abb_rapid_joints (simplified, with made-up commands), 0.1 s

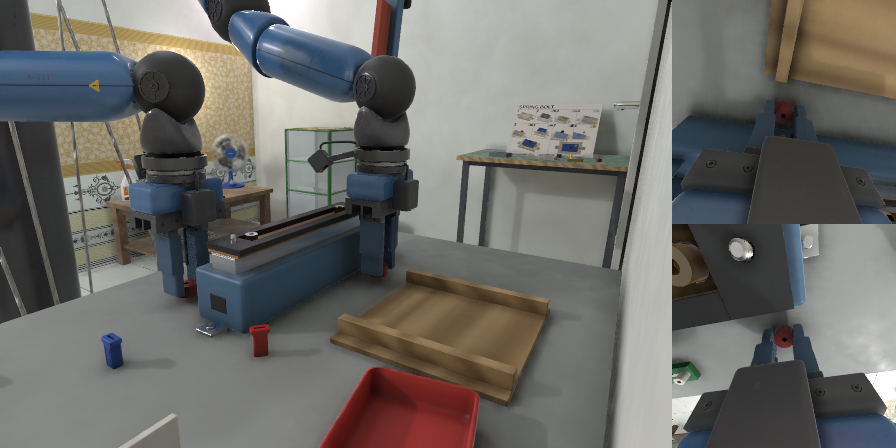R joints -10 -17 107 0 -90 32, 320 -175 24, 0 0 -100, -38 -93 0, 23. L joints -31 37 37 0 -74 10, 542 -66 28, 0 0 -100, -37 -93 0, 24. Torso joints 759. Base. Camera 601 -612 224, -20 95 -25, 98 21 1
T_ROB_R: MoveAbsJ [-9.6,-17.5,107.2,0.0,-89.9,31.7], v10, fine, tool0;
T_ROB_R: g_MoveTo 23.5;
T_ROB_L: MoveAbsJ [-31.5,36.9,36.9,-0.2,-74.0,9.5], v10, fine, tool0;
T_ROB_L: g_MoveTo 24.2;
Set_torso [759.2];
Set_base [0.0,0.0,0.0];

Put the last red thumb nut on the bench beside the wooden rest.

T_ROB_R: MoveAbsJ [-9.5,-17.3,105.7,0.0,-88.5,31.6], v60, fine, tool0;
T_ROB_R: g_MoveTo 19.6;
T_ROB_L: MoveAbsJ [-31.5,38.3,32.8,-0.2,-71.2,9.6], v200, fine, tool0;
T_ROB_L: g_MoveTo 19.4;
Set_base [0.0,-0.1,0.0];
